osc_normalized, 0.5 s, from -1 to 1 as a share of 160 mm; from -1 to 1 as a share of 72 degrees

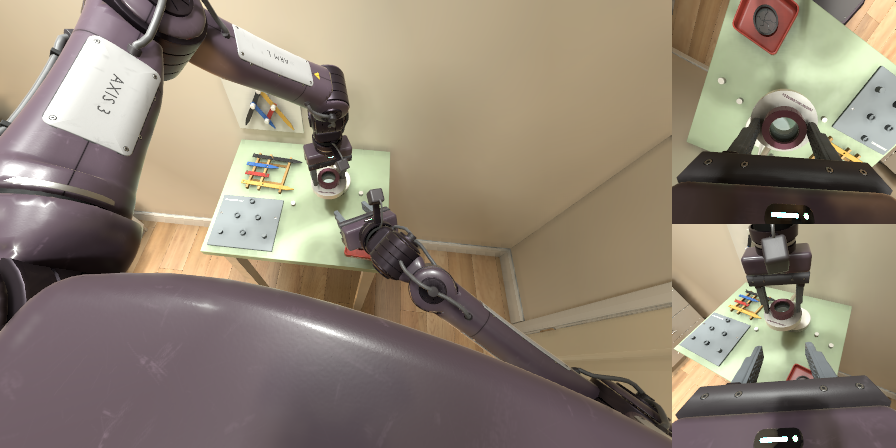R 445 89 196, 63 52 -58, 64 -77 0, 60. L 561 187 143, 0 0 -100, -59 81 0, 67. Camera 118 21 757, 45 15 -88, 31 -95 0

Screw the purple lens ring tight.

[0.000, 0.000, 0.000, 0.000, 0.000, 0.000, -0.08, -0.002, -0.001, 0.000, 0.003, -0.003, 0.605, -0.22]
